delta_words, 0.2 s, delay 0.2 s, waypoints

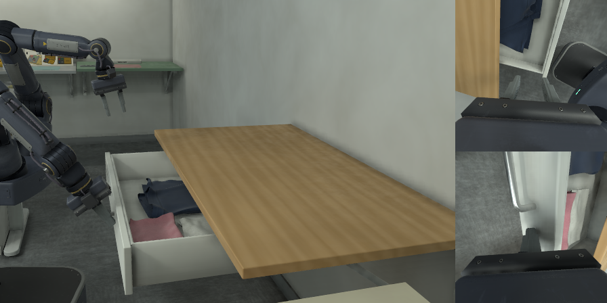R -310 561 1196, 52 84 16, 80 -55 25, 0. L -391 343 1654, 20 98 6, -90 21 -38, 45. Base. Camera 1354, 1 28 96, 100 -3 0

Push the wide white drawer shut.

R right 47 away 16 tipaway 2 tipright 6 L right 0 tipaway 0 B500499500
